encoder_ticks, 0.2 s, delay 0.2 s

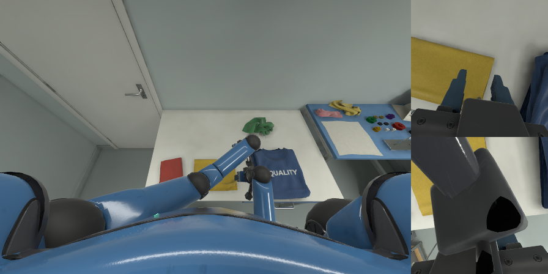R joints 2 -26 131 8 -92 1, 318 -195 994, 22 13 -97, -3 -99 -14, 42. L joints -52 34 59 -17 -90 54, 480 -186 993, 26 14 -96, 6 -99 -13, 42. Torso joints 845. Base. Head 0 57. Camera 100 0 1757, 54 0 -84, 0 -100 0
2076,1749,3534,2140,1003,2061,42,1460,2433,2720,1856,1027,2660,42,845,0,0,2048,2048,2700

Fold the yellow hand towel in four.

2079,1749,3538,2143,998,2028,42,1452,2458,2676,1847,1048,2651,42,845,0,0,2048,2050,2700
